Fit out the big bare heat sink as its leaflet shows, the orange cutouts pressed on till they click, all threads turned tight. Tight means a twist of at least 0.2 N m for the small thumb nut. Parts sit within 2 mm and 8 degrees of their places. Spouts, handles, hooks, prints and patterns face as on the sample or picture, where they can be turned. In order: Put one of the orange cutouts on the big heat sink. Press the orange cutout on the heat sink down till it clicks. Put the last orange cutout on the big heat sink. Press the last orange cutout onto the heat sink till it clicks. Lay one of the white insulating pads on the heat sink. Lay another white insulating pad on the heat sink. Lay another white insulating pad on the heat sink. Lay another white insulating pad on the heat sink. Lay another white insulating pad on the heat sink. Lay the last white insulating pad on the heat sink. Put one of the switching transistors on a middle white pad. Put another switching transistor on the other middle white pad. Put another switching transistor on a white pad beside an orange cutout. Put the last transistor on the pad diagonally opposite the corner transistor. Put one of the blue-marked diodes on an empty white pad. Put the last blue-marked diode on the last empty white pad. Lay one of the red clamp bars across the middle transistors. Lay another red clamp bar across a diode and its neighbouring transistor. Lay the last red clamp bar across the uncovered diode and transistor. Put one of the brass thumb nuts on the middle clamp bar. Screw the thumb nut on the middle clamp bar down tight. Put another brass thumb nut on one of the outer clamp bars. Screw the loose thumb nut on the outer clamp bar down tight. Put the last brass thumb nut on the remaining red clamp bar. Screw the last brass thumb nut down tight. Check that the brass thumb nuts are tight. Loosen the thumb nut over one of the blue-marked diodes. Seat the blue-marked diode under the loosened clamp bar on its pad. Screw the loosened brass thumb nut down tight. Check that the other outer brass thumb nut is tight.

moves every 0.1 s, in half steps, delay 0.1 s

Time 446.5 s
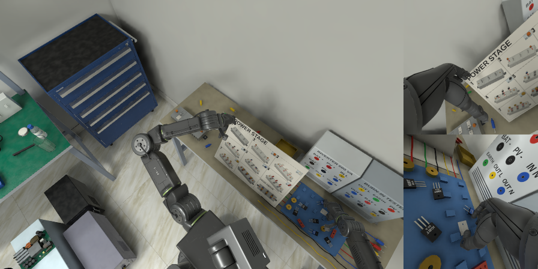C561 R635795296503600499509500600018t514518591i514561592m506536562r492534556l482533550e620718208 L516724378500600499429500430081t513510603i518411604m503410605r489410602l476412586e429707353

R500488500501580503500
R502488501502582501500
R500488500502578501500
R499490502502556501500
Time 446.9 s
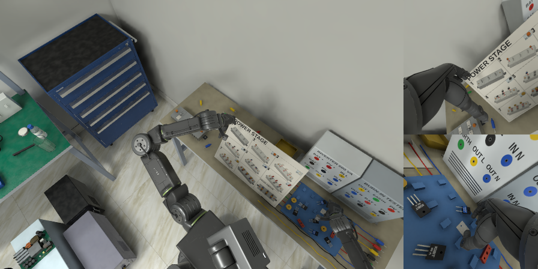C561 R634794296500600499553501585018t514518591i514561592m506536562r492534556l482533550e620720207 L516724378500600500429500430081t513510603i518411604m503410605r489410602l476412586e429707353

R500494500502530501500
hold
hold
hold
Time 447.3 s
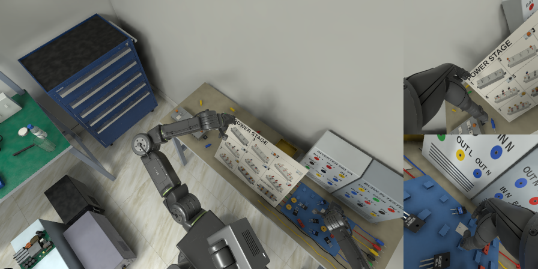C561 R635793296500600500568500573018t514518591i514561592m506536562r492534556l482533550e620721209 L516724378500600499429500430081t513510603i518411604m503410605r489410602l476412586e429707353

R498508499
R498516499
R498528499e501508512
R498532499
R498532499
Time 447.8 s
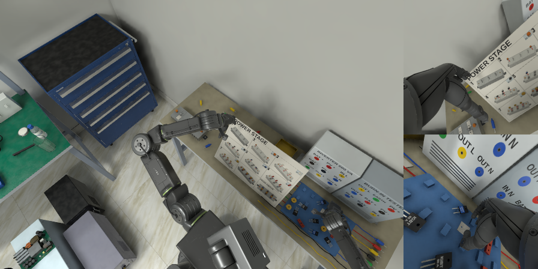C561 R634795297500600500568500573018t514518591i514561592m506536562r492534556l482533550e620722209 L516724378500600499429500430081t513510603i518411604m503410605r489410602l476412586e429707353

R499528497
R499520497
R499514497
R499508497
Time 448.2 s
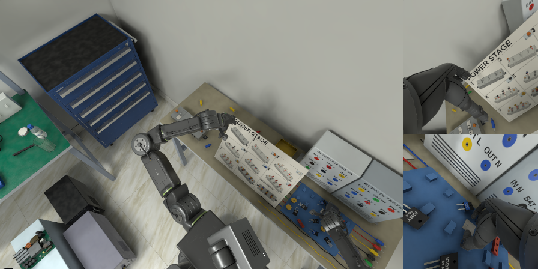C561 R634800297500600500568500573018t514518591i514561592m506536562r492534556l482533550e620724211 L516724378500600499429500430081t513510603i518411604m503410605r489410602l476412586e429707353

hold
hold
Rt500502500i500497500
Rt501504500i501495500
Rt501504500
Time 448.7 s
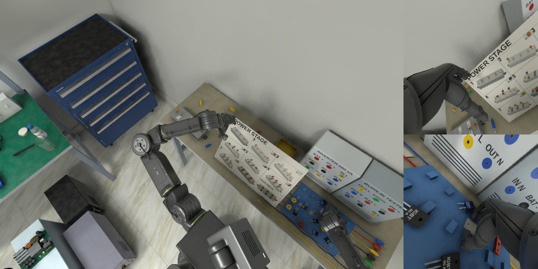C561 R634801297500600500568500573018t514518591i514561591m506536562r492534556l482533550e620725211 L516724378500600499429500430081t513510603i518411604m503410605r489410602l476412586e429707353

Rt501503500i501496501
Rt500502500i500496501
Rt500502500i500496501
Ri500499500
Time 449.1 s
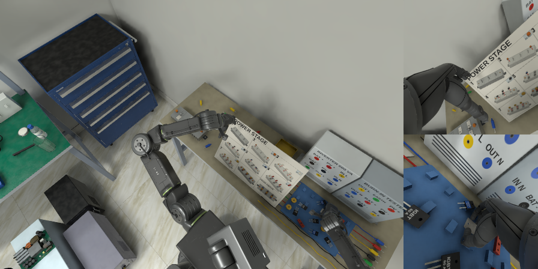C561 R634801297500600500568500573011t514522591i515555591m506536562r492534556l482533550e620725211 L516724378500600499429500430081t513510603i518411604m503410605r489410602l476412586e429707353

Rt500501499i500498499m500500499r500500499l500500499
Rt500503498i500496498m500500497r500500497l501500498
hold
Rt501504498i501495498m500500497l501500498
Rt500504498m500500497r500500498l500500498
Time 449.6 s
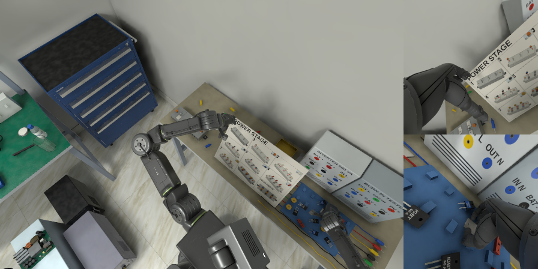C561 R634801297500600500568500573011t514522591i515554591m506537560r492534553l482533549e620725211 L516724378500600499429500430081t513510603i518411604m503410605r489410602l476412586e429707353

Rr500500498l500500498
R498500499m500500497r500500498l500500498
R498498499
R498496499r500500498l500501498
R499492497m500501499
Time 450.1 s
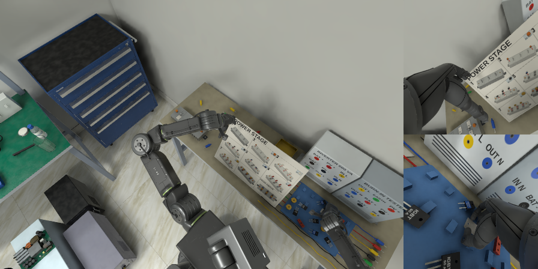C561 R634801297500600500568500573011t514522591i515555591m506537556r492534551l482533546e620725211 L516724378500600499429500430081t513510603i518411604m503410605r489410602l476412586e429707353

R501488498
R499480497r499501499l500501499
R499468497
R498454499
